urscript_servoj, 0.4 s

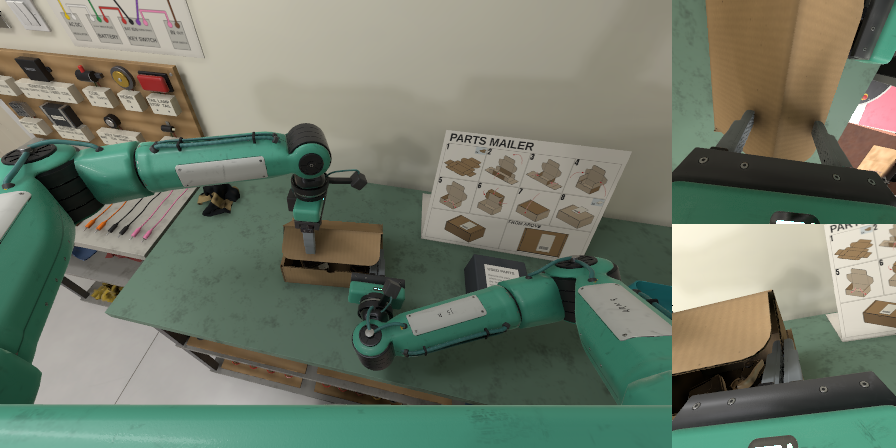R joints 53 28 -110 119 -39 -109 106, 502 -97 113, 99 -14 -8, -14 -99 -3, 2. L joints 82 26 -89 104 86 -90 -18, 518 49 171, -7 1 -100, -99 11 7, 75. Torso joints 643. Base. Head 0 50. Camera 132 0 670, 64 0 -77, 0 -100 0
servoj([0.9330, 0.4901, -1.9137, 2.0781, -0.6738, -1.8968, 1.8546]) # right
rq_move(250) # right
servoj([1.4241, 0.4504, -1.5570, 1.8171, 1.4955, -1.5736, -0.3178]) # left
rq_move(81) # left
set_torso([0.643])
set_base([0.000, 0.000, 0.0000])
set_head([0.0012, 0.8733])

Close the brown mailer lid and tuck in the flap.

servoj([0.9320, 0.4878, -1.9045, 2.0790, -0.6602, -1.9007, 1.8495]) # right
rq_move(215) # right
servoj([1.4221, 0.4510, -1.5587, 1.8186, 1.4906, -1.5700, -0.3143]) # left
set_base([0.000, 0.000, -0.0001])
